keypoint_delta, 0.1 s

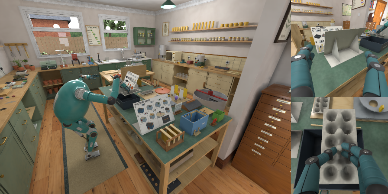R -226 592 1452, 46 81 35, 63 -2 -78, 9, tips 0 -14 145, 12 12 147, -12 12 147. L -808 552 1934, 100 7 4, 3 6 -100, 126, tips 0 75 145, 12 -74 147, -12 -74 147. Base. Camera 792, 0 43 90, 100 1 0

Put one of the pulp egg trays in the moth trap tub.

R484512470504502488492502502t500508497i500492497m500496499 L500500500 B500500500
